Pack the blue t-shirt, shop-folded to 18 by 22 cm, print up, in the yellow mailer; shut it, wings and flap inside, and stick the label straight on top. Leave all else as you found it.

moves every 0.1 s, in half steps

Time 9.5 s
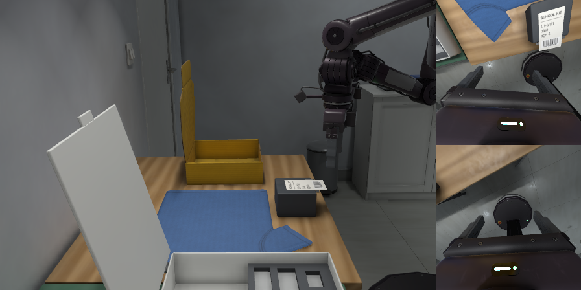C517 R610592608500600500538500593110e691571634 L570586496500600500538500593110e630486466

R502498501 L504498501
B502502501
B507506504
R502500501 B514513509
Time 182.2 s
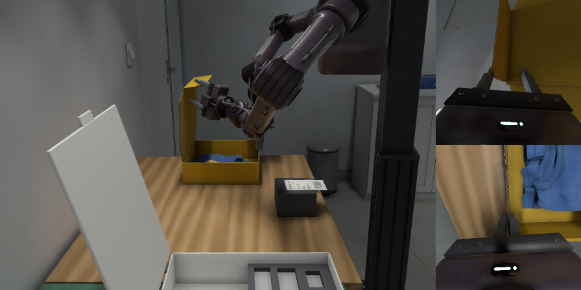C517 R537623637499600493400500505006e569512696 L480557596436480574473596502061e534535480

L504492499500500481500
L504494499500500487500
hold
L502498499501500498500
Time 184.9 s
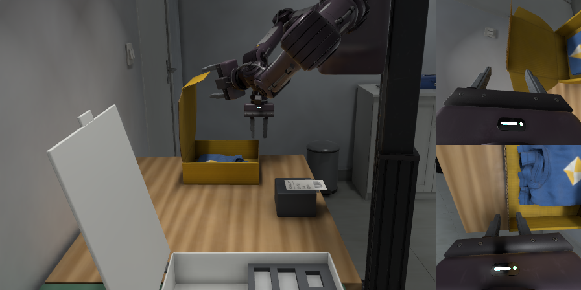C517 R537610637498600492400498505034e573506699 L492549582435519574527596499075e547511460

R498450512492500506503e537474522 L508502480500500481500
R496450520490500505500 L508502481499502483500
R494452525490500505500 L505500483499502483497
R494458527490500505500 L505500483498500485500
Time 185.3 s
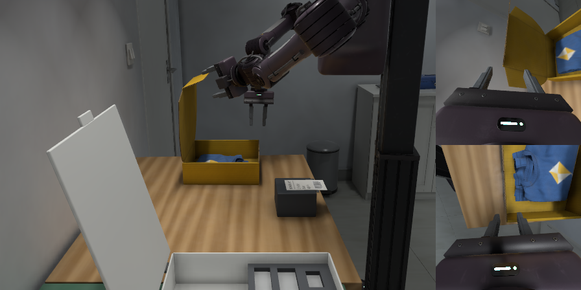C517 R536599641493599485400494505037e583501705 L493550578439528574540592498069e553505456

R496466526492500506503 L505502485500500487497
R496474520494500505500 L502502488501500490500
R498482514497500503500 L500500492500500494497
R498490508
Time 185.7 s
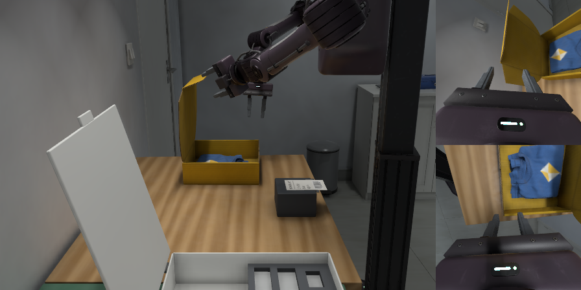C517 R535593646490597480401491506040e592499707 L493550575441533574547588498063e556502455

L502500499500500500497
L502500499500500500500
hold
hold
hold
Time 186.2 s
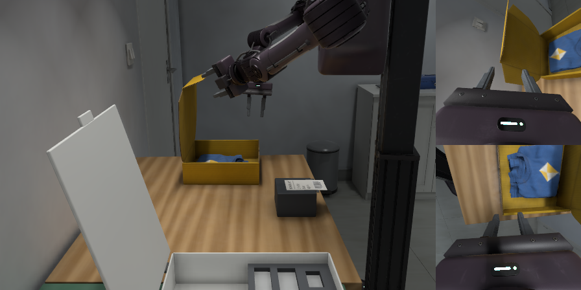C517 R534593646490597480401491506040e592499707 L493550575441533574547588498060e556502455

R504500501
hold
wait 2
L502498501
R501500498 L500498500 B499499501
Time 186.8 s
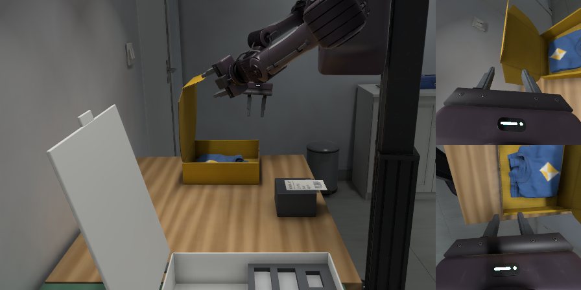C517 R535593647490597480401491506040e592499707 L493550575441533574547588498060e556502455

R499500498 L499498498 B498497502
R499498496500502500500 L497498497 B498496502
R497498495 L494498498500502500500 B497495503
R495500496 L492498498 B496494503
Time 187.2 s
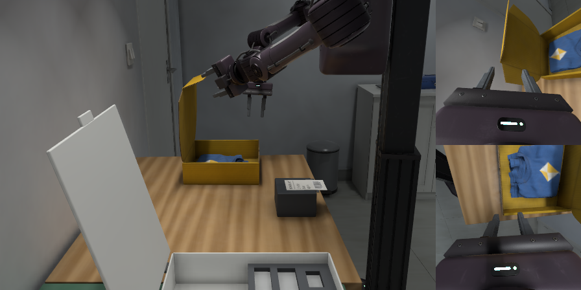C517 R534593646490598480401491506040e591499708 L493550575441533574547588498060e558501455

R494500494500502500500 L491500495500502500500 B496493504
R494498492 L489498495 B495492505
R492498491500502500500 L487498496500502500500 B494491506
R490498491 L485498495 B494490506
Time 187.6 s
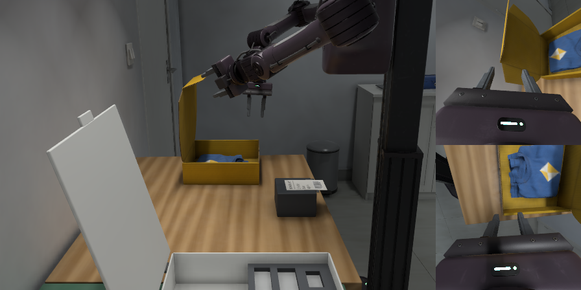C517 R534593646490598480401491506040e590499710 L493550575441534574548588498060e563501458

R490498491499502502500 L485498493499504502500 B493489506
R488500490499504502500 L483500495 B493488507
R488500490500504500500 L483498495500502500500 B493488507
R487498488 L480498492500502500500 B492487507
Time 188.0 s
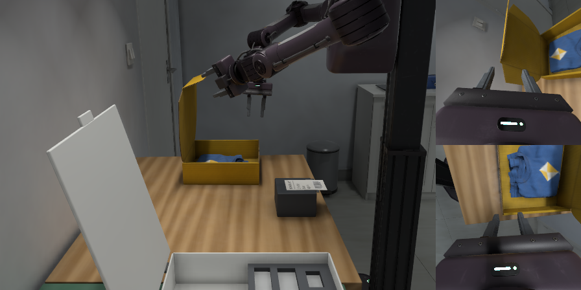C517 R534593647490597480401491506040e587499712 L493550575441533573547588498060e569501461

R487498488500502500500 L480500492500504500500 B491487508
R489500488500504500500 L481500492500504500500 B492486508
R489500488500504500500 L481496492500504500500 B492486508
R485498487500504500500 L477498493 B491486508
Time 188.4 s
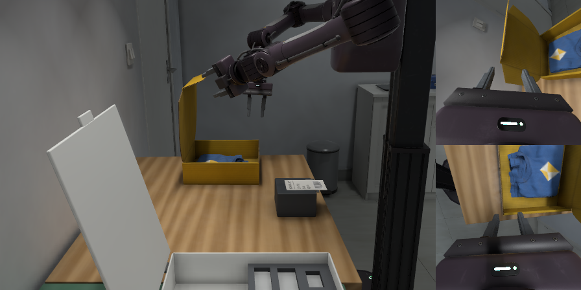C517 R535593647490598480401491506040e585500714 L493550575441533574547588498060e576502465

R485498487e476492489 L477498493500502500500 B491487508
R487498488499502502500 L480498492500504500500 B492487508
R487498488499504502500 L480500492 B492486508
R487500488500504500500 L480500492500502500500 B492486508
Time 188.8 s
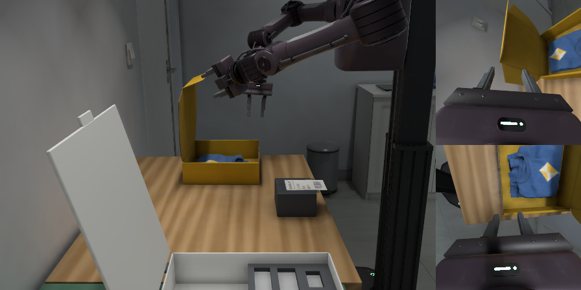C517 R534593647490597480401491506040e583499716 L493550575441533574548588498060e582502470

R488500490 L481496494500504500500 B492487507
R490500491500502500500 L483496495 B493488507
R491498489500504500500 L483498493499502502500 B493489507
R489498488 L485500493 B493490506
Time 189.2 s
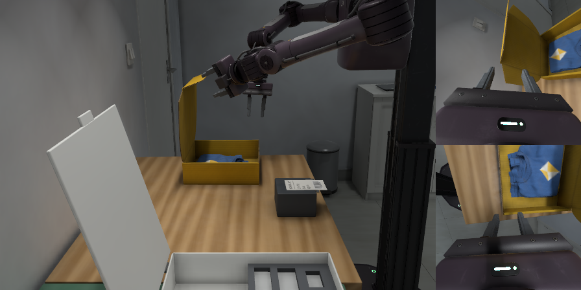C517 R535593647490598480401491506040e581499718 L493550575441533574547588498060e587503474

R490498491500502500500 L485500493500502500500 B494491505
R494498492 L489498496 B495491505
R494500494500502500500 L489498496500502500500 B495492505
R493500496 L490498497 B495493504
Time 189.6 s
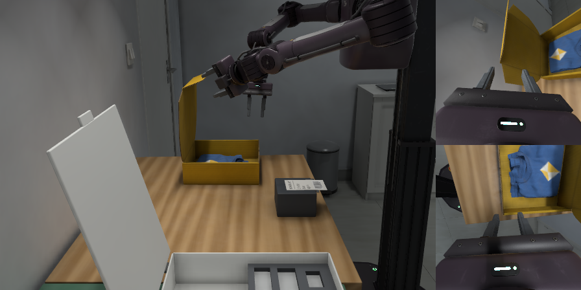C517 R535593647490598480401491506040e580499718 L493550575441533574547588498060e591504478

R497498497499502502500 L494498498 B496494503
R499498496 L496498499500502500500 B497495503
R499498498 L496498499 B498497502
B499498501
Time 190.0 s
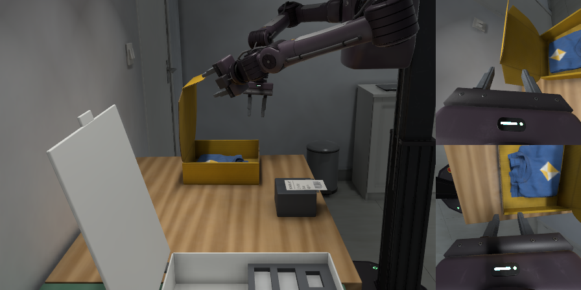C517 R535593647490597480401491506040e580500719 L493550575441533574547588498060e593504480

L501500498
hold
R502500501
hold
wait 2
